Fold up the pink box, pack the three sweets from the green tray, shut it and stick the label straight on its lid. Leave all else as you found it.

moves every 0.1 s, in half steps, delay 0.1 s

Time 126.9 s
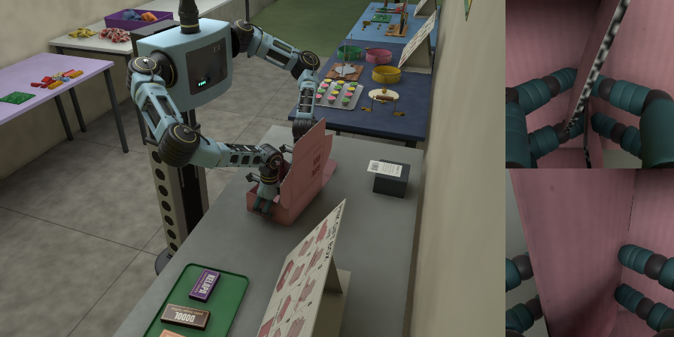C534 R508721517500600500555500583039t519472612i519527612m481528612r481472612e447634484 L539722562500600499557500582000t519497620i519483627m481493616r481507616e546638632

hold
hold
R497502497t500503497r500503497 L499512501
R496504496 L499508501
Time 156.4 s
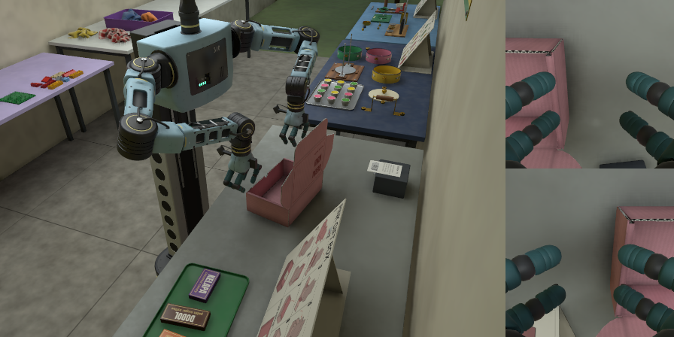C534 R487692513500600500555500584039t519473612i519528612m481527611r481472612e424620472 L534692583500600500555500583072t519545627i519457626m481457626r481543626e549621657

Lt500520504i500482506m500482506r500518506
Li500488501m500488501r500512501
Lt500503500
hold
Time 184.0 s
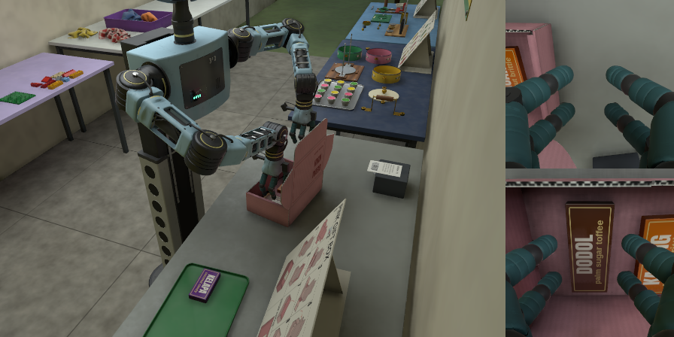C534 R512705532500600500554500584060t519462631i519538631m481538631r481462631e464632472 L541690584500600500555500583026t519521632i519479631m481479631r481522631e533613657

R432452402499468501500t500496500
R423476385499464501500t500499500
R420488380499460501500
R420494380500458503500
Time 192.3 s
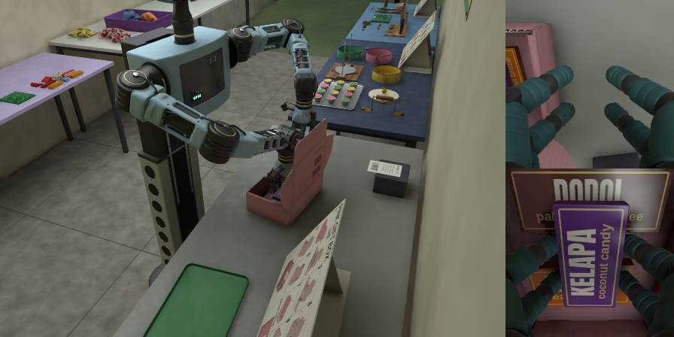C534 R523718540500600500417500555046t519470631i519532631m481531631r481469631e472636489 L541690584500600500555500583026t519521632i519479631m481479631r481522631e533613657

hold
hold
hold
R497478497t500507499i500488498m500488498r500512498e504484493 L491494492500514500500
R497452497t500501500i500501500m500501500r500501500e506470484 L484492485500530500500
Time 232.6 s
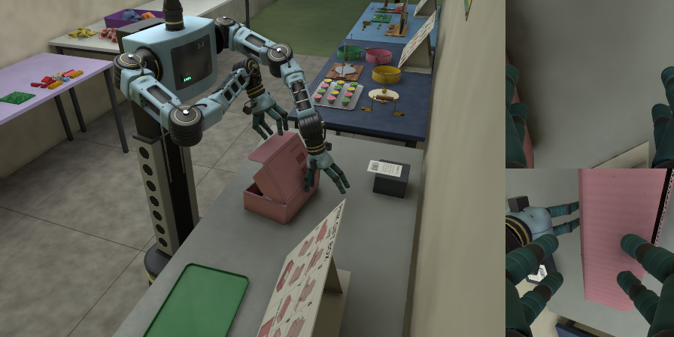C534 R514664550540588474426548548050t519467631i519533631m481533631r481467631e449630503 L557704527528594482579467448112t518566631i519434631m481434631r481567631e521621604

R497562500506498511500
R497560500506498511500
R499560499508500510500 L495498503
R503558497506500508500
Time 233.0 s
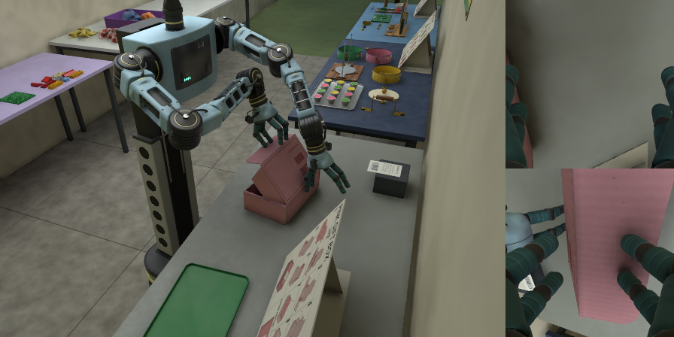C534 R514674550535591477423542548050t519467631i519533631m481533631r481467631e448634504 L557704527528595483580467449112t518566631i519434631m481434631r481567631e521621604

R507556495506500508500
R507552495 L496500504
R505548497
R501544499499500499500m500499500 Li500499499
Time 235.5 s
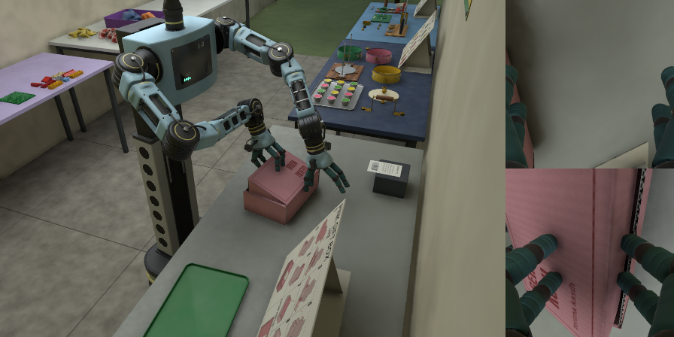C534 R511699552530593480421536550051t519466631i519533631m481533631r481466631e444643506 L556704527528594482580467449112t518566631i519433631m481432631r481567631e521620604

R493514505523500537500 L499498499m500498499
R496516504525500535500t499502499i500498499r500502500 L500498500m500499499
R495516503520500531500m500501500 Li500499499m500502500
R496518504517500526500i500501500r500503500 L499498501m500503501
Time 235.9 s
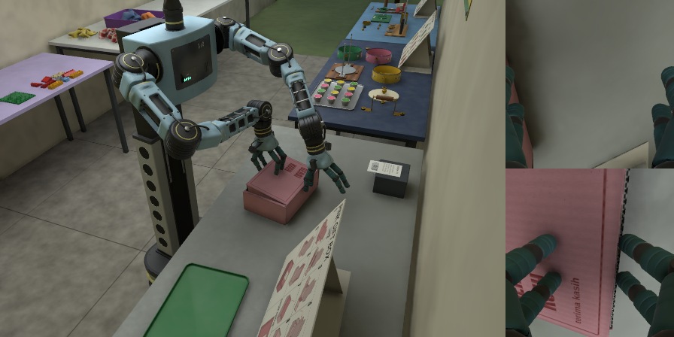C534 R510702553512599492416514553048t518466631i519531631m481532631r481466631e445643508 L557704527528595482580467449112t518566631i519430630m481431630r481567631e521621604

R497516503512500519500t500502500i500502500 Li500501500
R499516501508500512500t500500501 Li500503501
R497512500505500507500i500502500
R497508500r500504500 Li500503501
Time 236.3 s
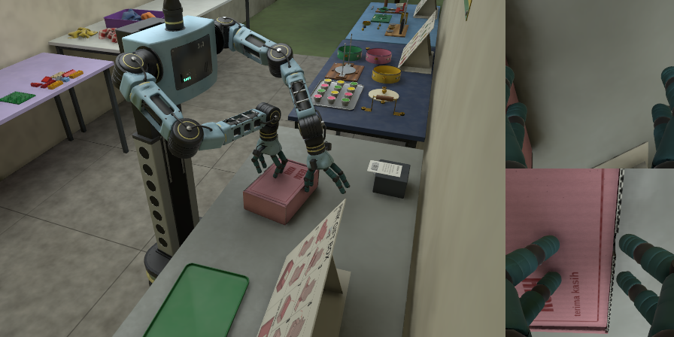C534 R509704553501600499416502554048t518468631i519532631m481533631r481466631e447643510 L557704527528595483580467449112t518566631i519432630m481434631r481567631e521621604

Rt501499500
hold
Rt501499500
hold
R496502499t500505500i500494500m500495500r500507500 L500492503t500494500i500507500m500506500r500494500
R493474493t500512500i500488500m500488500r500512500 L506464511498500496500t500488500i500513500m500512500r500487500
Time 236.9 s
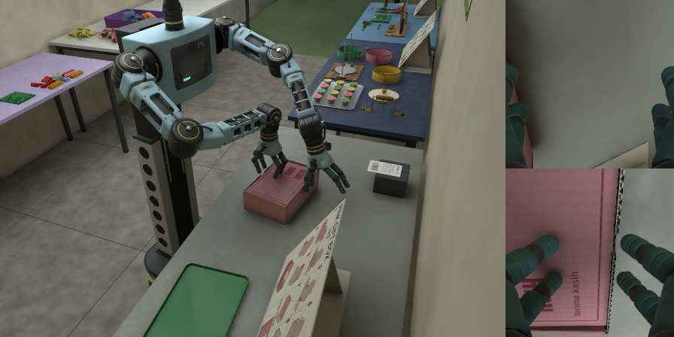C534 R509704553502600499416502554049t519468631i519533631m481533631r481467631e446643509 L557704527528595483580467449112t518566631i519434631m481434631r481566631e521621604

R489444479i500488500 L514430523494500492500t500488500i500513500m500512500r500488500
R490426451t500512500i500488500m500489500r500512500 L522402536491500486500t500489500i500512500m500511500r500489500e551416557
R493428421t500511500i500488500m500489500r500512500 L528396547489498482500t500489500i500512500m500511500r500489500
R496444394t500507500i500490500m500489500r500511500 L540418563486496474500t500489500i500512500m500511500r500489500
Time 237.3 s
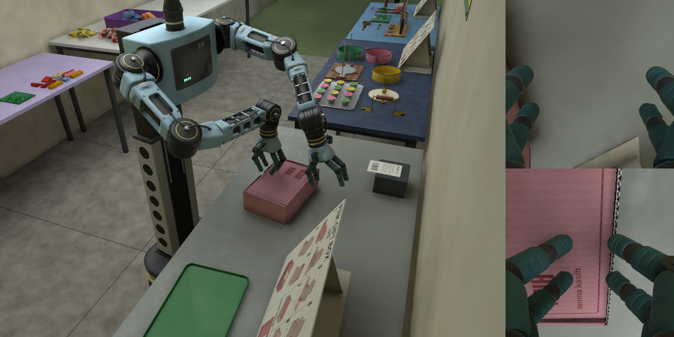C534 R508697549501600500416501554021t519482631i519519631m481520631r481480631e444640504 L559694530532592479578462450085t518551631i519449631m481448631r481552631e528610612

R500460377t500507497i500488496m500488496r500513496 L554448578483492466500t500489500i500512500m500511500r500489500
R503468368t500503500i500497500m500497500r500504500 L563474589481488461500t500489500i500512500m500511500r500489500e534472587
R504474367t500505498i500492497m500493497r500508497 L566488594478488459500t500489500i500512500m500511500r500489500e532496593
R503474368t500510496i500484492m500485493r500516492 L566492594479488457500t500495500i500505500m500511500r500489500e529526596
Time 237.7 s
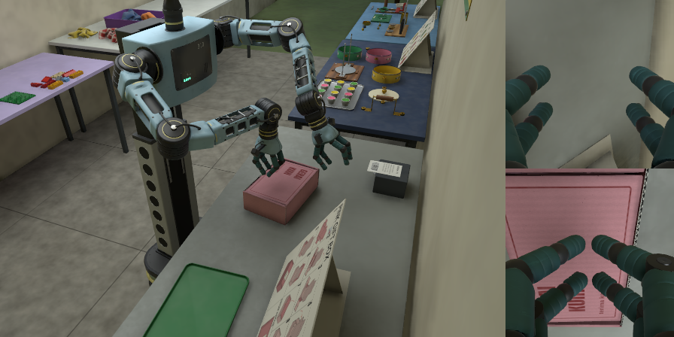C534 R508690530500600500416500554003t519490630i519509630m481510629r481491630e438636496 L569685541549583473571444458057t518536631i519464631m481461631r481539631e534603625

R503476374t500501500i500498500m500499500r500502500 L568494595478488456500t500495500i500505500m500505500r500495500e524536596
R501482409t500499501i500501501m500500501r500501500 L569494594476488455500t500499500i500501500m500501500r500499500
R499488448t500497502i500503502m500503502r500497502 L569500591476486455500t500495499i500508499m500506499r500494499
R499494480t500501500i500497499m500497499r500503499 L565526583478488459500t500499500i500501500m500501500r500499500
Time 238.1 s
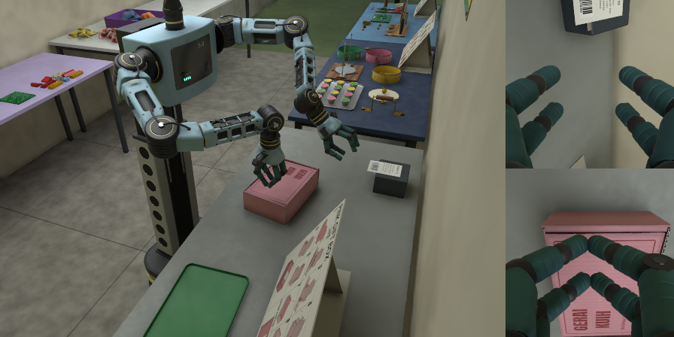C534 R509687512500600500416500554000t519491630i519506629m481508629r481493629e434632492 L580683556569565468558424471046t518531631i519469631m481468631r481532631e537608640

Rt500499501i500504502m500502502r500496502 L559560569481490464500m500502500r500499500e495582539
Rt500499501 L546596547487494475500
L532616524
L516594509498498493500
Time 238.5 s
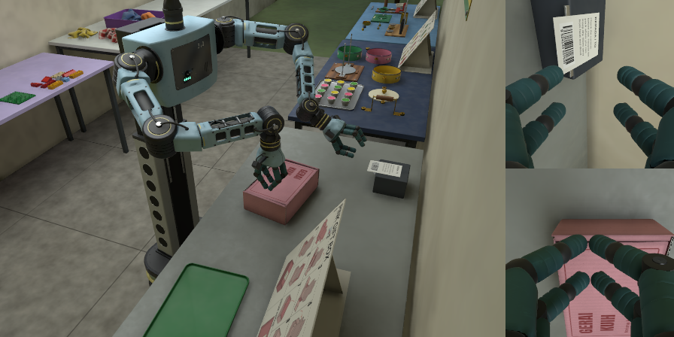C534 R509686510500600500416500554003t519490631i519509631m481510631r481490631e434632492 L590692565581548466545413481044t518530631i519470631m481470631r481530631e536620644

hold
L499522501
hold
hold
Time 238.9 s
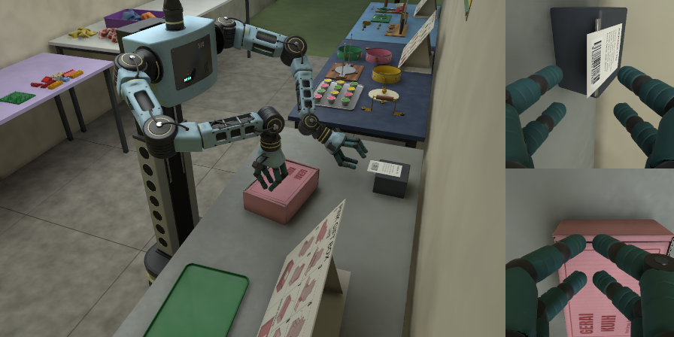C534 R509687510500600500416500554004t519489631i519510631m481510631r481490631e434632492 L591702566582547466543412482044t518530631i519470631m481470631r481530631e535625641

hold
L513506498t500495500i500505500m500505500r500495500
L528514493
L539518489t500494500i500505500m500505500r500495500
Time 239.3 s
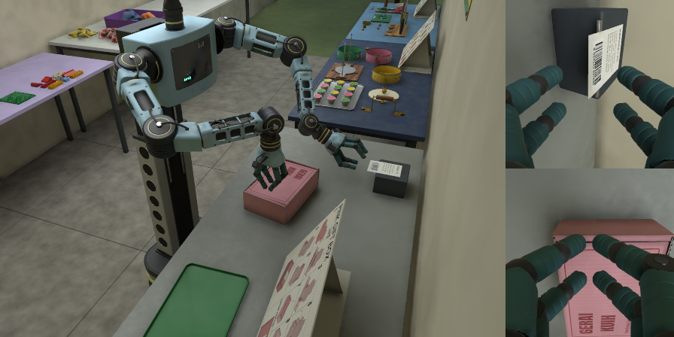C534 R509687510500600500416500554004t519489631i519510631m481510631r481489631e434632492 L592702566582547466543412482039t518528631i519472631m481472631r481528631e534626640

L543520488t500494500i500505500m500505500r500494500
L543520488t500494500i500505500m500505500r500494500
L542520489t500494500i500505500m500505500r500494500
L529514491t500494500i500505500m500505500r500494500
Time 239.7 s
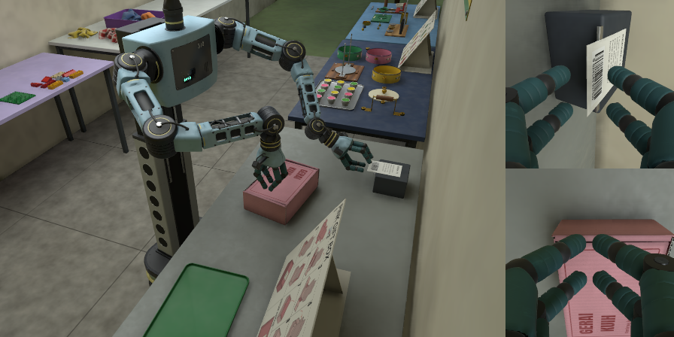C534 R509687510500600500416500554004t519489631i519510631m481510631r481489631e434632492 L600706564582547466543412482026t518520631i519478631m481478631r481522631e532630635

Lt500494500i500505500m500505500r500494500
Lt500494500i500505500m500505500r500494500
Lt500494500i500505500m500505500r500494500
Lt500494500i500505500m500505500r500494500
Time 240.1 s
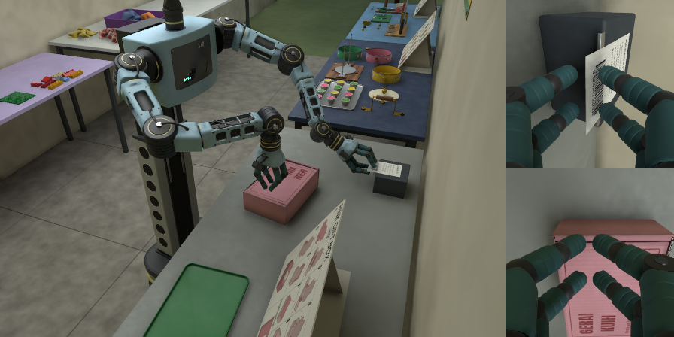C534 R509687510500600500416500554004t519489631i519510631m481510631r481489631e434632492 L603708563582547466543412482013t518513631i519484631m481484631r481515631e532631633

Lt500494500i500505500m500505500r500494500
Lt500499499i500505500m500505500r500494500
Li500505500m500505500r500494500
Li500505500m500505500r500499499
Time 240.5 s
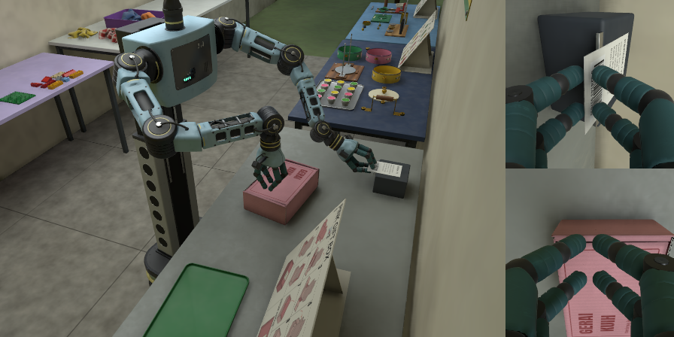C534 R509687510500600500416500554004t519489631i519510631m481510631r481489631e434632492 L603707563582547466543412482004t518510632i519489631m481490631r481509632e532631633

Li500505500m500505500r500500499
Lt500498500i500502499m500503499r500494498
L496496502t500494498i500507496m500508496r500487495
L490488505t500493497i500509495m500509495r500485494
L479480508t500493497i500510495m500510495r500485494
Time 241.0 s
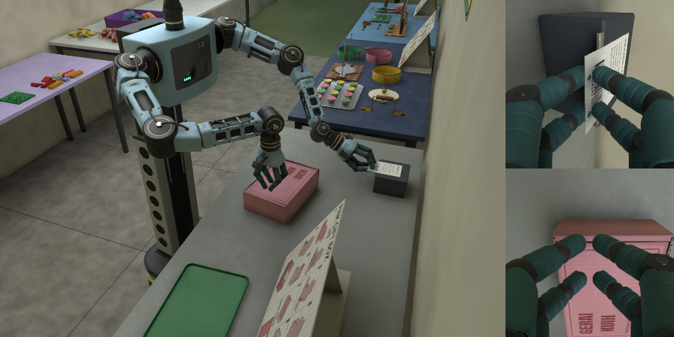C534 R509687510500600500416500554004t519489631i519510631m481510631r481489631e434632492 L603707563582547466543412482000t518509631i519494630m481494631r481509632e532631634

L468470514t500493497i500510495m500511494r500484493
L457462518t500492496i500511494m500512493r500484492
R495496503500500500500 L449448521i500512493m500513492r500483491
L447442523m500513493
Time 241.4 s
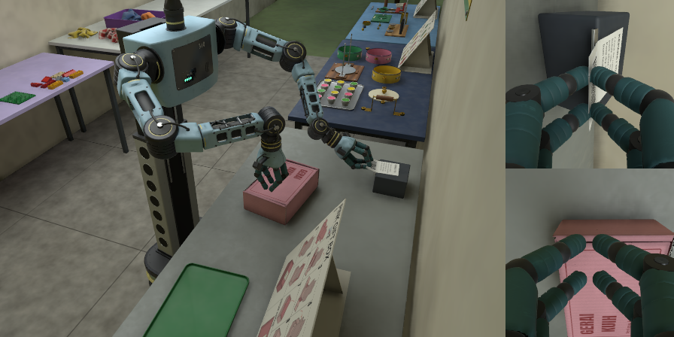C534 R509687510500600500416500554004t519489631i519510631m481510631r481489631e434632492 L598703564582547466543412482000t519507630i519495630m481495630r481507631e534626640

L445434523i500512494e515450543
L440426522e512448546
L427420515
L414420506499502499500
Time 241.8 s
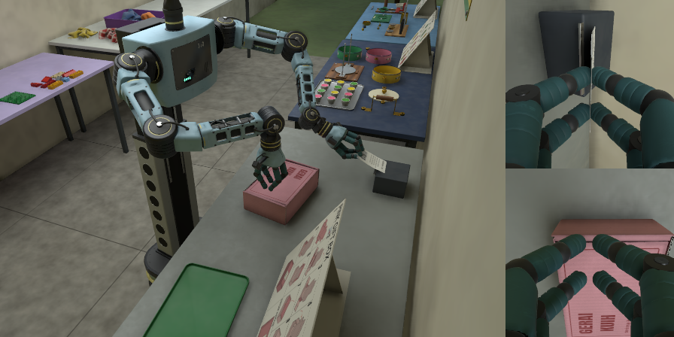C534 R509687510500600500416500554004t519489631i519510631m481510631r481489631e434632492 L590693568582547466543412482000t519507630i519495629m481495630r481506631e536619647

L395440492
L380464478498506496500
L371486467498506496500
L365494462498508496500
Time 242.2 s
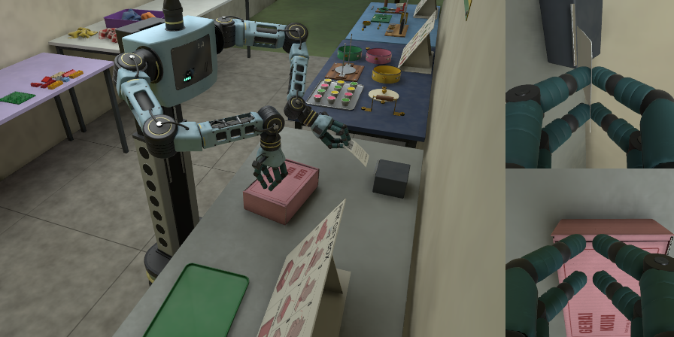C534 R509686510500600500416500554004t519489631i519510631m481510631r481489631e434632492 L573684567581546464542411482000t519507630i519495629m481495630r481506631e537616649

L363498461498508496500e495522439
L363498461497508495500
L365500459497508495500
R497498500 L365500459497508495500
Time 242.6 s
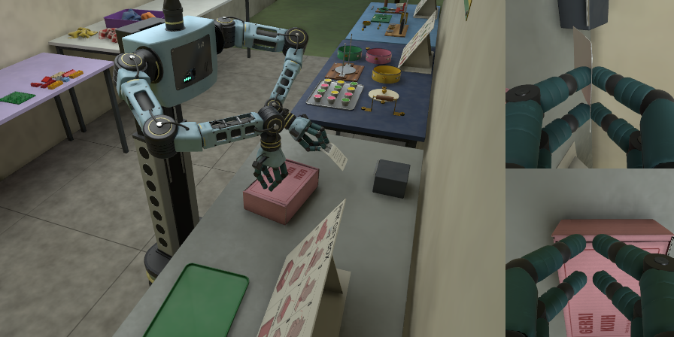C534 R509687510500600500416500554004t519489631i519510631m481510631r481489631e434632492 L552684560581544460539410481000t518507630i519495629m481495630r481506631e536620640

L363500458497510495500
L365498459497510495500
L365498459497510495500
L365500459497510495500
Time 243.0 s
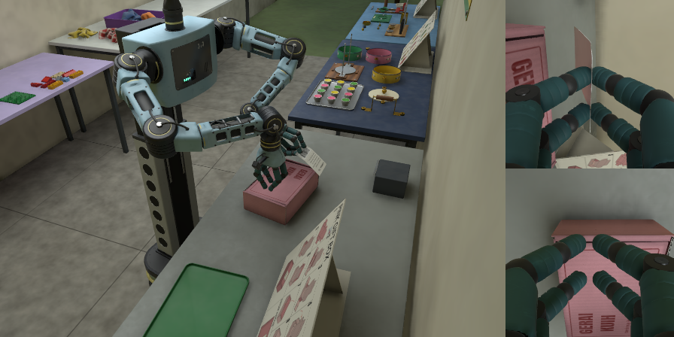C534 R509686510500600500416500554004t519489631i519510631m481510631r481489631e434632492 L531684554580541455536409480000t518507630i519495629m481495630r481506631e531627627

L365500459497510495500e447542409
L370500462497510495500e443538414
L405498474
L445498486
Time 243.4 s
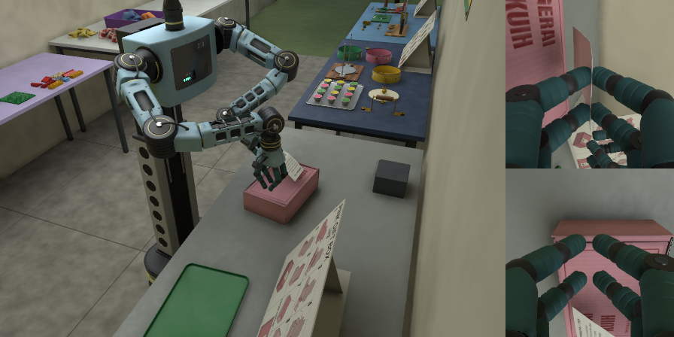C534 R509687510500600500416500554004t519489631i519510631m481510631r481489631e434632492 L510684547579538451532407480000t518507630i519495629m481495630r481506631e523633614

hold
hold
hold
Lt500492497i500511495
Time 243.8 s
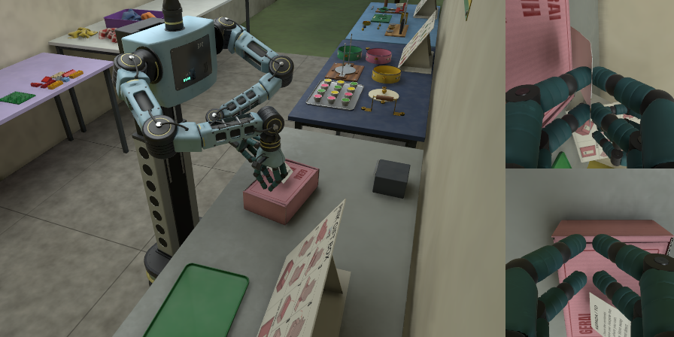C534 R509687510500600500416500554004t519489631i519510631m481510631r481489631e434632492 L506684546578537450531407480000t518507630i519495629m481495630r481506631e522634612

hold
L499504501
L504522496500504500500
R502500507 L508542491500506500500
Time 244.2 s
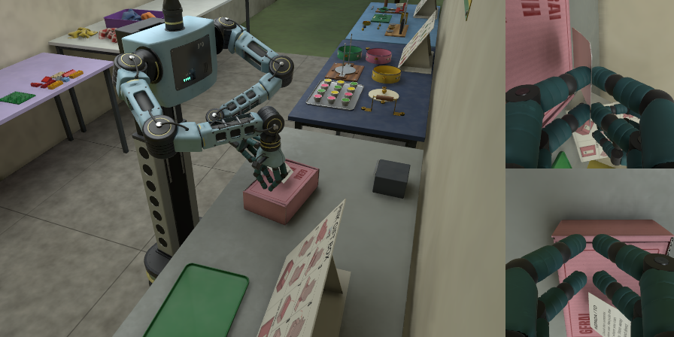C534 R509687510500600500416500554004t519489631i519510631m481510631r481489631e434632492 L506684546578537450531407480000t519507630i519495630m481495630r481506631e522634612

R517510532 L514548488500506500500
R536522559 L515546489
R551530581 L512540492502502504500
R556532590 L507536498505502507500
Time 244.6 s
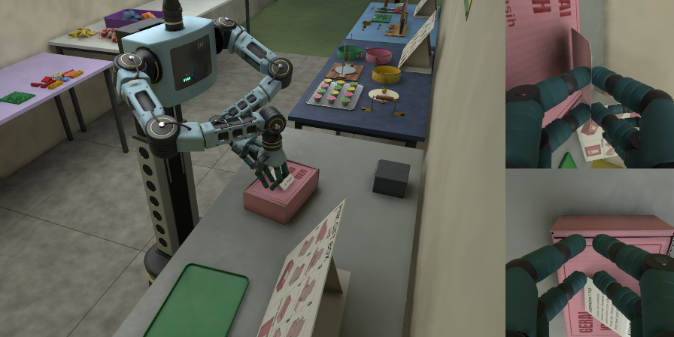C534 R512689515500600500416500554004t519489631i519510631m481510631r481489631e439633496 L508691544577537448530407479000t519506630i519495630m481495630r481506631e520637612

R554536589 L500534503506500511500
R548540581499498499500 L495534506511500515500
R539546567 L492534506514500523500
R530548551 L489534506518500527500
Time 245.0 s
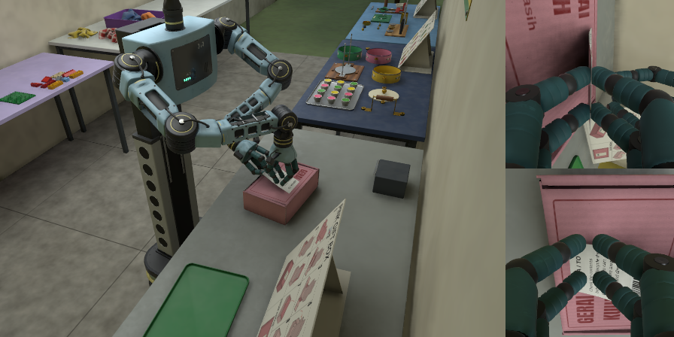C534 R521695528499600500415500553004t519489631i519510631m481510631r481489631e449636506 L508697544575543449536410475000t519506630i519495630m481495630r481506631e520638614

R517546534 L493524505514502523500
R511540521
R503536511
R500530506 L496500502501500501500
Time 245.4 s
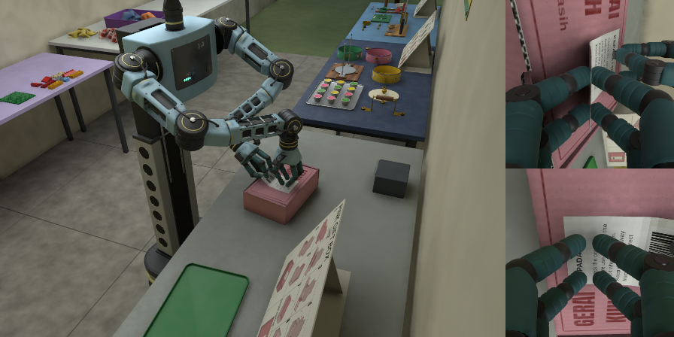C534 R524702533499600499415500553004t519489631i519510631m481510631r481489631e452638511 L507701544569555453546417469000t519506630i519495630m481495630r481506631e522638615

hold
R496516502
hold
R499516501501500501500m500501500 L500498500
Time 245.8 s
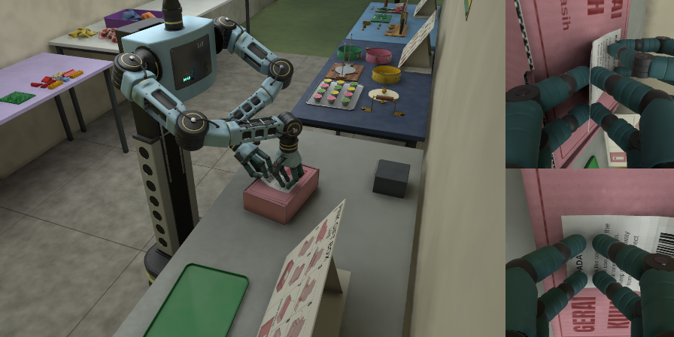C534 R524703534501600499415501553004t519490631i519510631m481510631r481490631e452638511 L507701545569555453546417469000t518506630i519495630m481495630r481506631e521638615

Ri500501500
hold
Rr500498501
R496514502 L500500500505500507500t500496498i500506497m500506497r500491496
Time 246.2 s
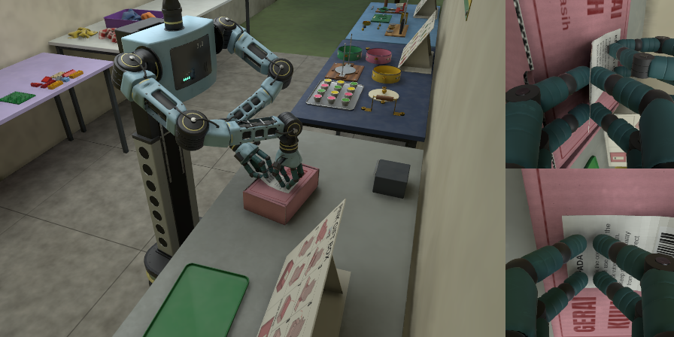C534 R525703534501600499415501553004t519490631i519511631m481511631r481491630e452638512 L507701544569555453546417469000t519506630i519494630m481495630r481506631e522638615

Rt500499501 L503500500512500519500t500501500i500501500m500500501r500501500
Rr500497501 L504498498520500529500t500502500i500498500m500498500r500502500
L504498498525500535500t500504500i500496500m500496500r500504500
Rt500498501 L504498498526500537500t500506500i500493500m500492500r500508500
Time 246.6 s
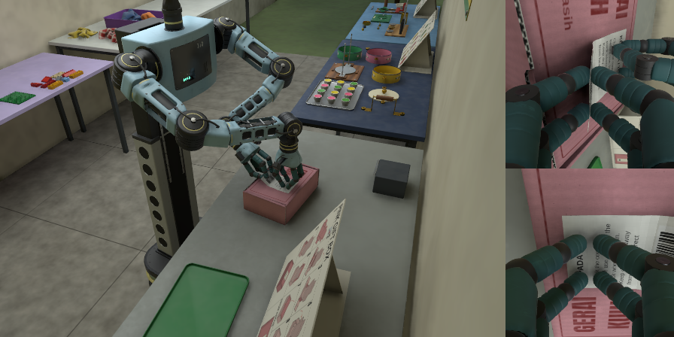C534 R524703534501600499415501553004t519490631i519510631m481511631r481490630e452639512 L507701544563565457553424463000t518508630i519493630m481493630r481508631e524636617

L504496498525500538500t500506501i500493501m500491501r500507500
Rr500497502 L504496498525500538500m500492501
Rt499498502r500496502 L501496499526500540500m500493501
L496496502525500538500
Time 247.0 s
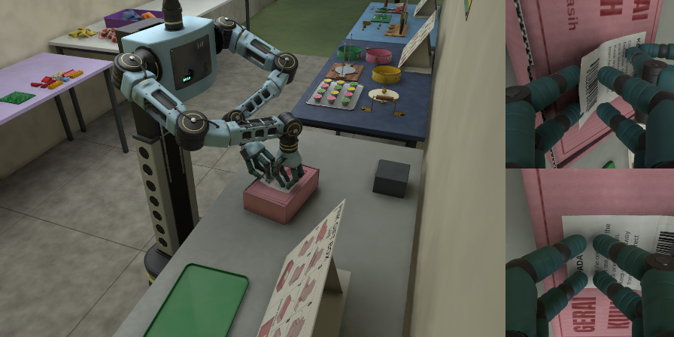C534 R524703534501600499415501553004t519490631i519510631m481511631r481490630e452639511 L508702544548582468567442454012t519515631i519486631m481486631r481515631e526633619

L492496503522500536500
L486494509520500531500m500496500
Rr500495502 L481494512517502526500e504488498
Rt500496502 L477494514515502522500
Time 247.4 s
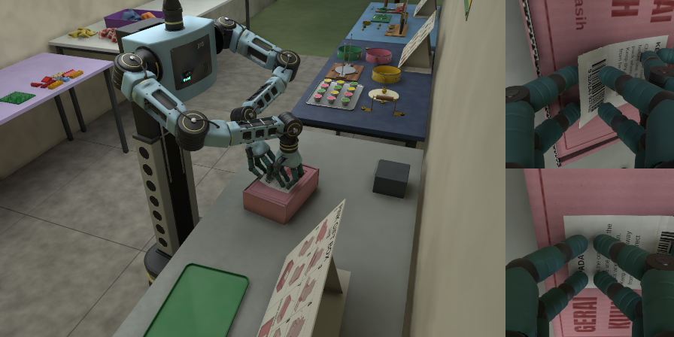C534 R525703534501600499415501553003t518491631i519511631m481511631r481491631e452638511 L506701545531593479576462448013t519515631i519485631m481484631r481515631e527632620

Rm500500501 L480496514514500520500m500501500
Rr500495502 L485496511511500518500m500503500
Rt500496501
Lm500502500
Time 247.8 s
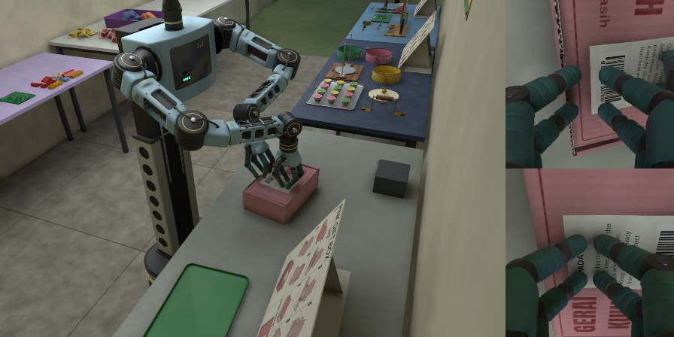C534 R524703534501600499415501553004t518490631i519511631m481510631r481490631e452638511 L503701547521597485580474445013t519515631i519485631m481483631r481515631e528631620

L499500501
Rt500496502
Rm500501500
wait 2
L501500499
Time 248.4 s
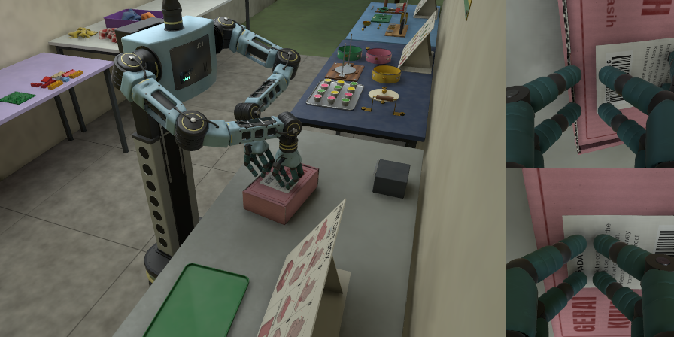C534 R524703534501600499415501553005t518490631i519511631m481510631r481490631e452639511 L503701548520597486580476445013t519515631i519485631m481485631r481515631e528631620

Rt500495502 L503502497
hold
Ri500499500
Rr500495503
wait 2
L524496533496500513500t500512500i500488500m500488500r500511500
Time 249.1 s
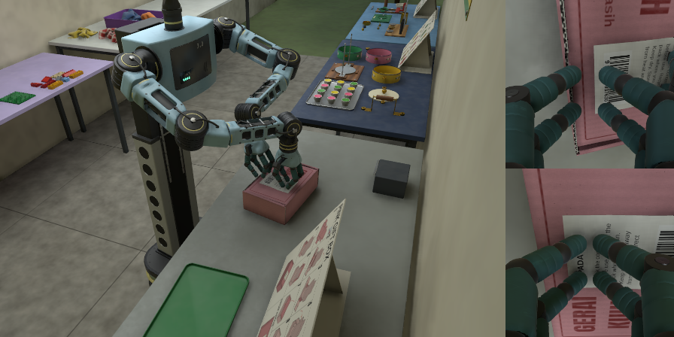C534 R524703534501600499415501553004t518490631i519510631m481511631r481490631e452639511 L503701547520597486580476445013t519515631i519485631m481485631r481515631e527631620

Rt500494502 L550490564492498527500t500515500i500485500m500485500r500515500
Ri500501500 L572488591489498539500i500487500
Rr500494502 L579488598488498543500
L584494580489498539500
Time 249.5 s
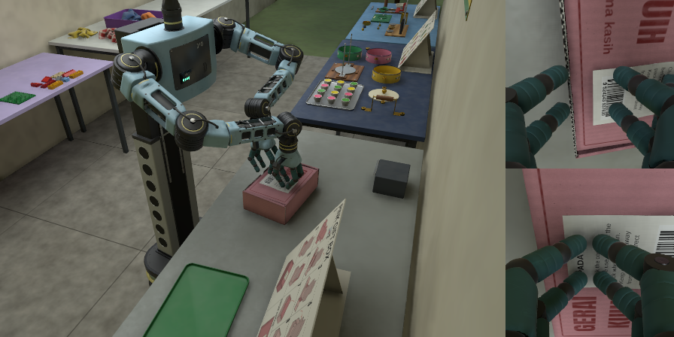C534 R524703534501600499415501553004t518490631i519510631m481511631r481490631e451639511 L510700556507598483583485446041t519529631i519472631m481471631r481529631e533629639

L584504556490498532500r500501500
L576516523494498522500
R496516502 L564524498
R485514508 L542528489
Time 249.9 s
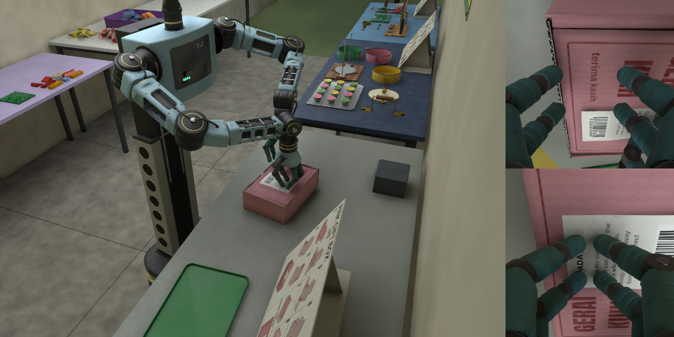C534 R524703534501600499415501553005t518489631i519511631m481511631r481490631e451639511 L522700564490597478585497447043t519530631i519470631m481470631r481530631e534629650

R471514517 L522526490
R459514525 L508518494
R452516530
R449516530t500506498i500496499m500496499r500507498 Lt500503501i500502500
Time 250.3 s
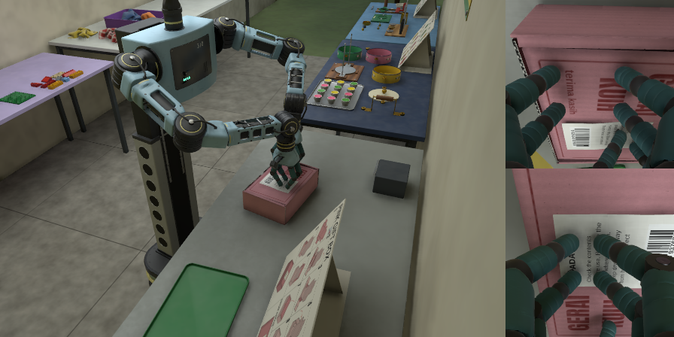C534 R521703536502600499415502553012t519483633i519511631m481511631r481482633e449640509 L526703563489597478585498447043t518527630i519468631m481470631r481530631e534630648

R449516527t500510496i500491496m500491496r500515494 Lt500504501i500503500
R449514527t500510496i500491496m500491496r500518494
R452510527i500495498m500494498r500513496e481506485 Lt500505501i500504500
R466494520m500497499 Lt500506502
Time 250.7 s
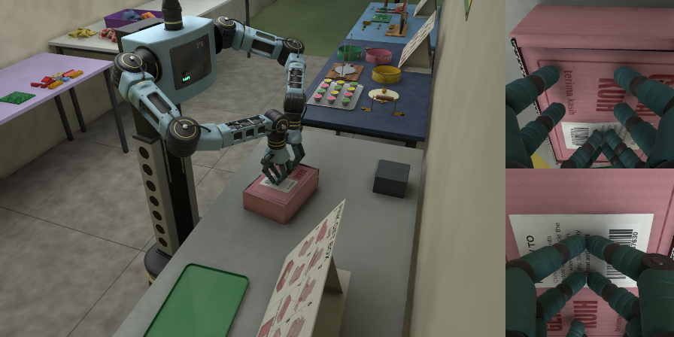C534 R514704541502600499415502553000t519491629i519504628m481504629r481492629e445642506 L526703563490597479585498448043t518527630i519468631m481470631r481530631e534630648

R479478511r500505498 Lt500507502i500505500
R492464503t500502500i500498500m500497499
R497458500t500498501i500506502m500506502r500497501 Lt500507502i500505501
R500470500t500498501i500506502 Lt501508502
